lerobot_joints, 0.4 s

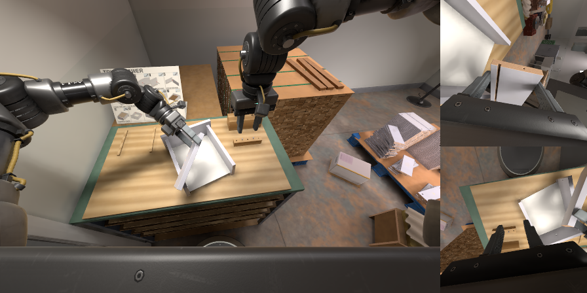R joints 125 13 -107 111 -69 29 -5, 455 -87 1187, 0 0 -100, -23 97 0, 42. L joints 93 37 -102 98 -44 47 -55, 464 96 1101, -43 -70 -57, -44 -39 81, 90. Torso joints 825. Base. Head 0 52. Camera 125 0 1514, 61 0 -79, 0 -100 0
{"right_j1.pos": 125.3, "right_j2.pos": 13.0, "right_j3.pos": -107.1, "right_j4.pos": 110.7, "right_j5.pos": -69.3, "right_j6.pos": 29.1, "right_j7.pos": -5.1, "right_grip.pos": 38, "left_j1.pos": 93.2, "left_j2.pos": 36.9, "left_j3.pos": -101.6, "left_j4.pos": 97.6, "left_j5.pos": -44.5, "left_j6.pos": 47.2, "left_j7.pos": -54.6, "left_grip.pos": 81, "t1.pos": 824.9, "forward.pos": 0.0, "left.pos": 0.0, "turn_left.pos": 0.0, "pan.pos": 0.0, "tilt.pos": 52.1}

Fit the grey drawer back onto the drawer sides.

{"right_j1.pos": 125.3, "right_j2.pos": 13.1, "right_j3.pos": -107.1, "right_j4.pos": 110.8, "right_j5.pos": -69.3, "right_j6.pos": 29.1, "right_j7.pos": -5.1, "right_grip.pos": 38, "left_j1.pos": 72.4, "left_j2.pos": 31.5, "left_j3.pos": -85.1, "left_j4.pos": 89.2, "left_j5.pos": -26.4, "left_j6.pos": 42.0, "left_j7.pos": -37.3, "left_grip.pos": 73, "t1.pos": 825.0, "forward.pos": 0.0, "left.pos": 0.0, "turn_left.pos": 0.0, "pan.pos": 0.0, "tilt.pos": 52.1}
